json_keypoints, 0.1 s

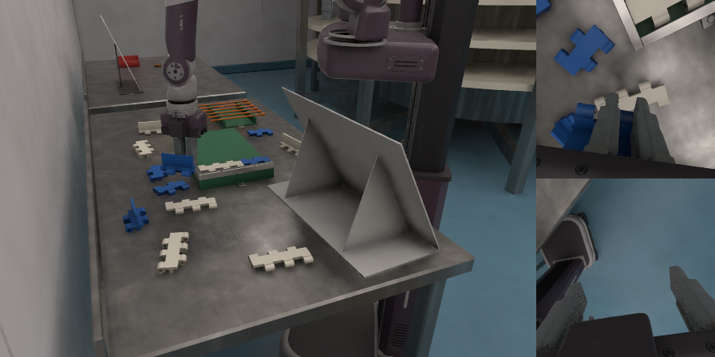R 185 -524 376, 0 0 -100, 0 -100 0, 94. L 432 261 106, 0 0 -100, -100 4 0, 18. Base. Camera 41 1126 520, 19 -88 -44, -98 -22 0
{"right": {"points": [185.3, -524.4, 496.3, 185.1, -467.5, 376.3, 185.1, -581.5, 376.3]}, "left": {"points": [431.4, 260.4, 226.1, 413.0, 261.4, 106.1, 450.6, 260.0, 106.2]}, "base": [0.0, 0.0, 0.000]}

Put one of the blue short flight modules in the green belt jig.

{"right": {"points": [185.3, -525.0, 496.1, 185.1, -467.8, 376.2, 185.1, -581.8, 376.0]}, "left": {"points": [428.2, 195.1, 223.4, 419.0, 192.5, 103.4, 438.5, 196.8, 103.5]}}
